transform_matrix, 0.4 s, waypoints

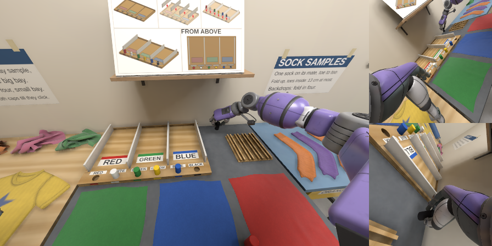R 577 -467 80, 39 -25 -89, 54 84 0, 17, tips 16 30 125, 24 63 125, 7 63 125, -10 42 56. L 400 300 202, 0 0 -100, -64 77 0, 96, tips 15 12 123, 21 -106 124, 4 -106 125, -13 -107 122. Base. Head -28 36. Camera 175 -41 493, 71 -38 -59, -47 -88 0
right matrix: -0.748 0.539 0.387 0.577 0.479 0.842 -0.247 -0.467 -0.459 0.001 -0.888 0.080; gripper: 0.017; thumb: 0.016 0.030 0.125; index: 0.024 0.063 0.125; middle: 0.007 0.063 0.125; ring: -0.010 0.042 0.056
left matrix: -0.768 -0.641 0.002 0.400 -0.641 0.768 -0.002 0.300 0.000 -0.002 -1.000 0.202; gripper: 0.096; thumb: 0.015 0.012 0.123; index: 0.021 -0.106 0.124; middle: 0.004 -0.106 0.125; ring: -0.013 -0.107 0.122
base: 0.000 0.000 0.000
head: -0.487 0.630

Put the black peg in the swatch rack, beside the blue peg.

right matrix: -0.763 0.518 0.388 0.528 0.462 0.856 -0.233 -0.434 -0.453 0.002 -0.892 0.089; gripper: 0.003; thumb: 0.016 0.042 0.122; index: 0.023 0.058 0.123; middle: 0.006 0.056 0.123; ring: -0.010 0.043 0.056
left matrix: -0.768 -0.641 0.002 0.400 -0.641 0.768 -0.001 0.300 -0.001 -0.002 -1.000 0.202
